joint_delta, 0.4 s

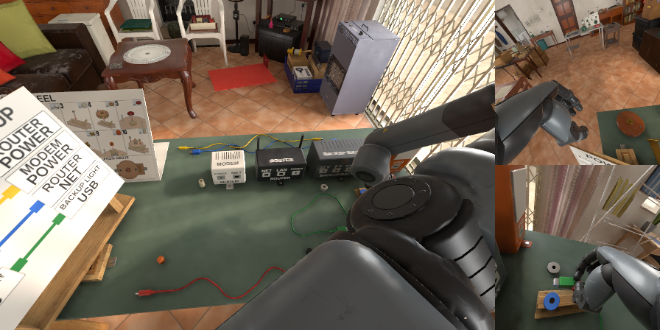R joints 43 121 -100 116 -112 64 -8, 157 -575 31, 11 -17 -98, -85 -52 -1, 0, tips 15 38 108, 24 51 110, 6 44 68, -13 41 61. L joints 117 107 -79 103 -99 111 -84, 460 401 498, 26 -13 -96, -18 -98 9, 30, tips 17 -23 123, 26 -70 124, 6 -70 124, -15 -70 121. Torso joints 663. Base. Head -35 50. Camera 113 -44 614, 53 -37 -77, -57 -82 0

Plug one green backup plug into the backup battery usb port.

R501497504495505503495501t503511495i499490493m500500497r500500498 L500504501502500500498501t500500500i500500500m500501500r500500500 E501499
